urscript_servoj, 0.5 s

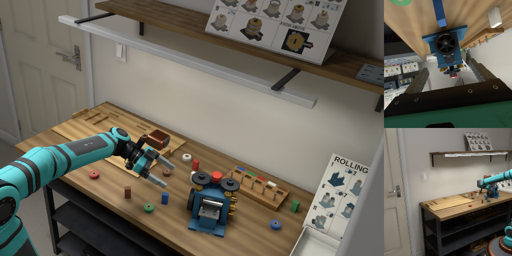R joints -17 -16 127 -67 72 105, 538 -59 149, 40 -79 -46, 89 45 0, 98. Base. Camera -253 -735 1014, 68 51 -53, 64 -77 9
servoj([-0.2952, -0.2876, 2.2178, -1.1679, 1.2624, 1.8268])
rq_move(28)
set_base([0.000, 0.000, 0.0000])

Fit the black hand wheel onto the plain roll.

halt
